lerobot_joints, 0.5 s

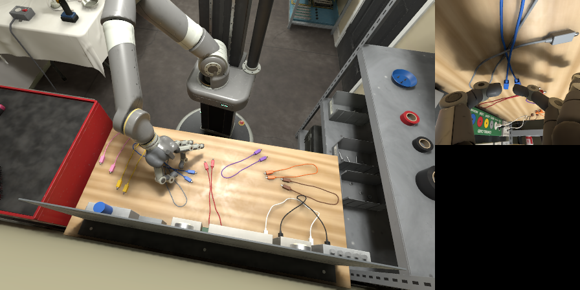R joints 72 39 73 119 -30 53 -173, 522 16 888, 8 43 -90, -97 24 3, 19, tips 0 -23 157, 30 125 157, 0 20 160, -30 125 157. Torso joints 645. Base. Camera 760 216 1666, -45 -11 -89, -30 95 3
{"j1.pos": 71.9, "j2.pos": 39.3, "j3.pos": 73.3, "j4.pos": 118.9, "j5.pos": -30.1, "j6.pos": 53.3, "j7.pos": -172.7, "grip.pos": 13, "thumb_x.pos": 0.0, "thumb_y.pos": -22.5, "thumb_z.pos": 157.4, "index_x.pos": 30.3, "index_y.pos": 124.6, "index_z.pos": 157.0, "middle_x.pos": 0.0, "middle_y.pos": 20.2, "middle_z.pos": 160.0, "ring_x.pos": -30.3, "ring_y.pos": 125.0, "ring_z.pos": 156.7, "t1.pos": 644.9, "forward.pos": 0.0, "left.pos": 0.0, "turn_left.pos": 0.0}

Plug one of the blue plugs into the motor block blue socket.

{"j1.pos": 71.9, "j2.pos": 42.6, "j3.pos": 74.1, "j4.pos": 119.3, "j5.pos": -32.8, "j6.pos": 52.1, "j7.pos": -169.5, "grip.pos": 13, "thumb_x.pos": 0.0, "thumb_y.pos": -22.7, "thumb_z.pos": 157.0, "index_x.pos": 30.3, "index_y.pos": 124.5, "index_z.pos": 157.1, "middle_x.pos": 0.0, "middle_y.pos": 20.3, "middle_z.pos": 159.9, "ring_x.pos": -30.3, "ring_y.pos": 125.3, "ring_z.pos": 156.9, "t1.pos": 644.3, "forward.pos": 0.0, "left.pos": 0.0, "turn_left.pos": 0.0}
